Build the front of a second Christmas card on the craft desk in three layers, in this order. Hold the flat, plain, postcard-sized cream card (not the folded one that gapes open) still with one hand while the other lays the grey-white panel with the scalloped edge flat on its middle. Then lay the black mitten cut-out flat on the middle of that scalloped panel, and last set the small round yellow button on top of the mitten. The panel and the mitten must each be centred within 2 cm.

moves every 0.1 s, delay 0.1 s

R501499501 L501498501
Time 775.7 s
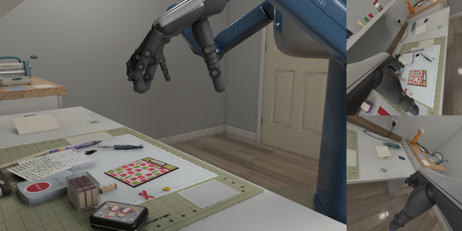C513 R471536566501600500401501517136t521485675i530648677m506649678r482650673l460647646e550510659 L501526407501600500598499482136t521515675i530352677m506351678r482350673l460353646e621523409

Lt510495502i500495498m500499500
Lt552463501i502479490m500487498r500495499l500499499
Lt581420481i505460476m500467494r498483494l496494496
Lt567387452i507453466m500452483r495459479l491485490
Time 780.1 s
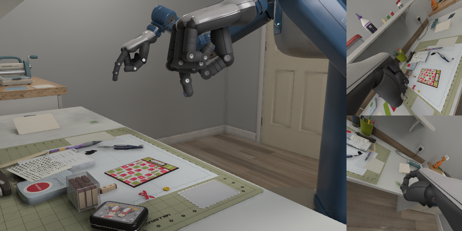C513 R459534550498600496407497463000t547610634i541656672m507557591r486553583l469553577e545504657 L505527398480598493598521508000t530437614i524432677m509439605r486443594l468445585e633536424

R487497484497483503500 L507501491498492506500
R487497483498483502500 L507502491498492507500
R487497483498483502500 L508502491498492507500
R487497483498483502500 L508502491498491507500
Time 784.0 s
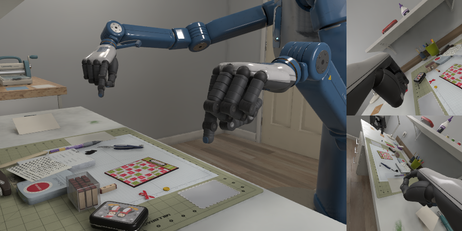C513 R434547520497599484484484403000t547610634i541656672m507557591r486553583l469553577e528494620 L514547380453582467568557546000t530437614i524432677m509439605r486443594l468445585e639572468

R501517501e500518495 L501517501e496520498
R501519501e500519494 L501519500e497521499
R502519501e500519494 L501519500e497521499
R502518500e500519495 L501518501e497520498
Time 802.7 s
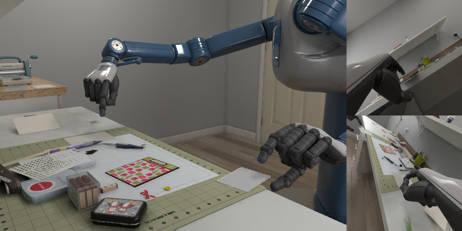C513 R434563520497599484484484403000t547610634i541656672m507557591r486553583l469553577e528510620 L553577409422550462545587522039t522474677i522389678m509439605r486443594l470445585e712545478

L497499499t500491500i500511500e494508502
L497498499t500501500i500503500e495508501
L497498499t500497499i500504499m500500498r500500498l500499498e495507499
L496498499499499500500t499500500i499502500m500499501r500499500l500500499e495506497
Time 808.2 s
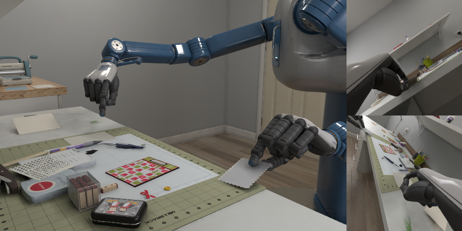C513 R434563520497599484484484403000t547610634i541656672m507557591r486553583l469553577e528510620 L544570406423550460545587522000t522445676i523424678m509438597r486442587l470443578e705554479

L502476502e494508514
L502474501e491512517
L501471501e488515517
L500470500500499501500e485518516
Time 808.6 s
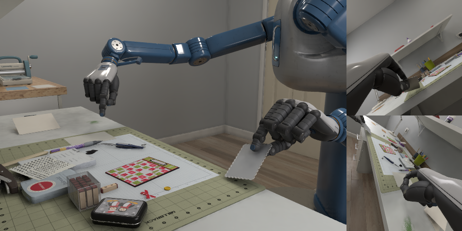C513 R434563520497599484484484403000t547610634i541656672m507557591r486553583l469553577e528510620 L545561407423550460545586522000t522444676i523425678m509438597r486442586l470443578e704556485

L500470500
L499474500
L499480499e489510500
L500489499e495505496
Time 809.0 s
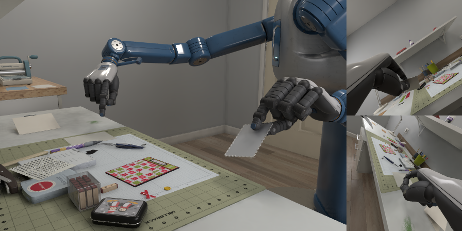C513 R434563520497599484484484403000t547610634i541656672m507557591r486553583l469553577e528510620 L544549406423550460545586523000t522444676i523425678m509438597r486442586l470443578e698563490

Le497503498
L501499501
hold
hold
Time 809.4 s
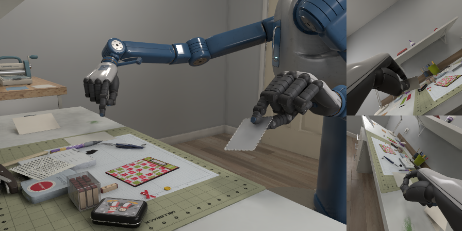C513 R434563520497599484484484403000t547610634i541656672m507557591r486553583l469553577e528510620 L544546406423550460544587523000t522444676i523425678m509438597r486442586l470443578e697564489

hold
L498499501
Re499495498 L494499502
R501500501 L489498504500501499500e486511495
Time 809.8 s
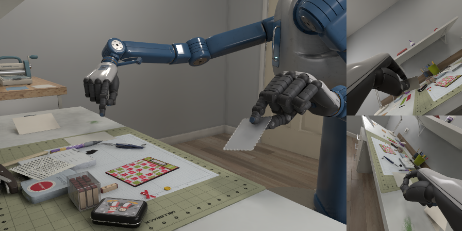C513 R434563520497599484484484403000t547610634i541656672m507557591r486553583l469553577e528510620 L543546406423550460544587523000t522444676i523425678m509438597r486442586l470443578e697564490

R501500501e498494499 L484498505e484513492
R502501500e498494499 L478499506500501499500e477518492
R501500500e498494498 L473498508e471520491
R501501501e499496497 L466498510501502499500e467522486
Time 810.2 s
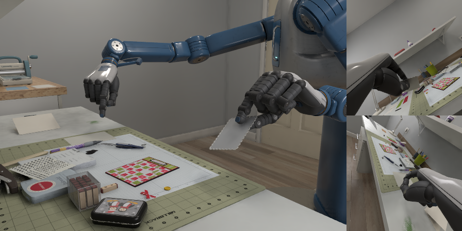C513 R434564520497599484484484403000t547610634i541656672m507557591r486553583l469553577e527508621 L534546408423551461546586522000t522444676i523425678m509438597r486442586l470443578e690569488

R501501501e499496497 L461498511501502498500e462523481
R502502501e499496497 L458498512501502498500e457524485
R502502500e499497496 L459498514e453524492
R501501501e499497496 L460497517500502499500e452523499
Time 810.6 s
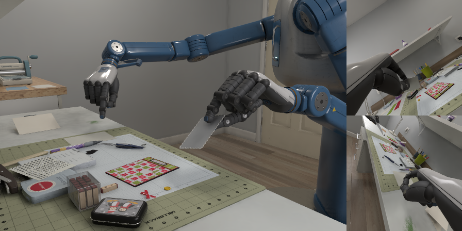C513 R434565520497599484484484403000t547610634i541656672m507557591r486553583l469553577e526506622 L517546413424553464548585522000t522444676i523425678m509438597r486442586l470443578e674579482

R501501501e499496496 L461498519501502499500e452521503
R501501501e499496495 L462498522501502499500e453518506
R501501501e499497495 L464498524501502499500e455516509
R501501501e499497495 L465498526501502498500e456513511
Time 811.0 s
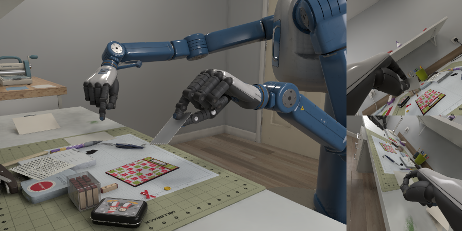C513 R434567519497599484484484403000t547610634i541656672m507557591r486553583l469553577e526504622 L500546422424555466550583522000t522444676i523425678m509438597r486442586l470443578e654588484

R501501501e499497494 L465498527501503498500e458511513
R502502500 L466498528i500501500e459508516
R502502500 L467499529500502499500e466506509
R502502501 L468498531501502499500e474503495
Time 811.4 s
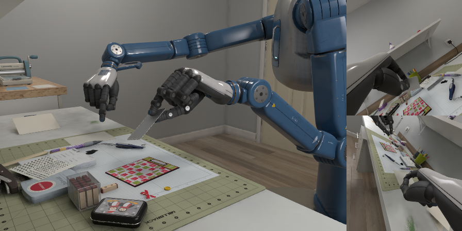C513 R434568519497599484484484403000t547610634i541656672m507557591r486553583l469553577e526503622 L484546433424557468553582522000t522444676i523424678m509438597r486442586l470443578e636593490

R501502501 L469498531501503499500t500498499i500502499e479501483
R501502500 L470499531501503499500e480500477
R502502500 L470499532501503499500e479500474
R502501500 L470499533501502498500t501498500e477498472
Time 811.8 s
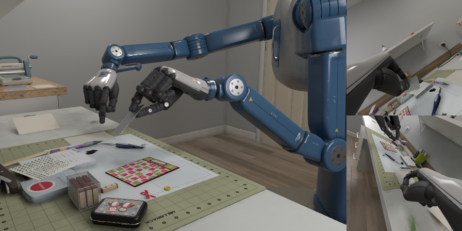C513 R434569519497599484484484403000t547610634i541656672m507557591r486553583l469553577e526504621 L471546447425559471556581521000t522444676i523425678m509438597r486442586l470443578e626594487

R502501501 L470499533501502499500e475496470
R501501501 L470500532500503499500i500501500e474495467
R501502500 L470502532500503499500e472493465
R501501500 L470503531501503498500i500502500e469493476
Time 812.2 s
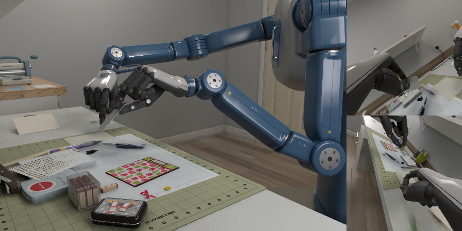C513 R434571519497599484484484403000t547610634i541656672m507557591r486553583l469553577e526505621 L457547461426561473558579520000t522444676i523424678m509438597r486442586l470443578e616593476

R502501500501500500500 L471504531e469497497
R502501501 L473507530501503499500i500503499e473498505
R502501501 L476510528501503499500t500498499e477496497
R501501501 L480511522501502499500t500497499e482497496
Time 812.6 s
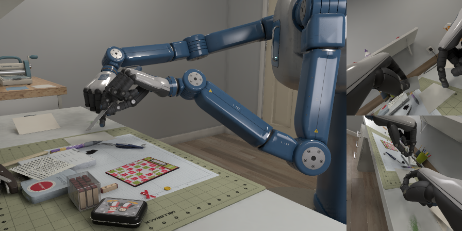C513 R434572519498599485484485403000t547610634i541656672m507557591r486553583l469553577e526505620 L445550474426563476560577519000t522444676i523425678m509438597r486442586l470443578e604591473

L484511518501502499500
L489509514
R501499501 L493505510
L497502505
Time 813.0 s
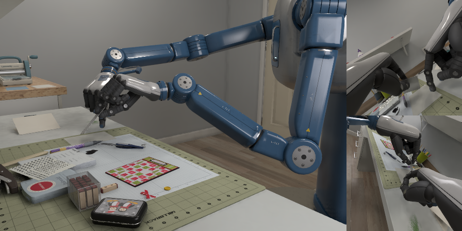C513 R434573519498599485484485403000t547610634i541656672m507557591r486553583l469553577e526505620 L438555482427564478562577518000t522444676i523425678m509438597r486442586l470443578e598590474

R502499501 L500500502
hold
hold
hold
R502500502
